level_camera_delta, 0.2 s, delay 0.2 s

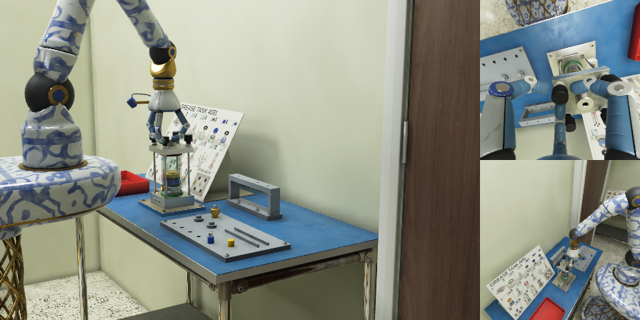R -212 280 1749, 0 100 0, 20 0 98, 34, tips 0 -25 132, 21 13 132, -22 13 132. Base. Camera 472, 0 19 98, 100 0 0

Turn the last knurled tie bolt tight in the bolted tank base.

R500500500500397500499t500500499i501499500m500500500 B500500500
